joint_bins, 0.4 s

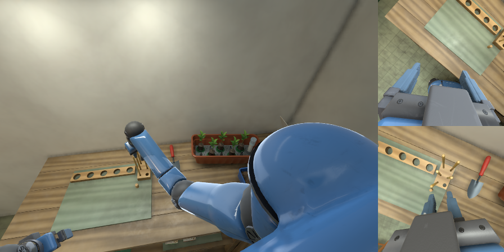R joints -5 31 83 -1 -97 2, 668 -172 276, 29 1 -96, 5 -100 0, 28. L joints 1 0 133 1 -108 -1, 469 221 312, 42 0 -91, 0 -100 0, 94. Torso joints 825. Base. Camera 95 -51 956, 57 -46 -68, -62 -78 0

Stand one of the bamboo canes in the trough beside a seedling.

121 137 109 128 133 128 75 128 128 128 128 128 128 255 128 128 128 128
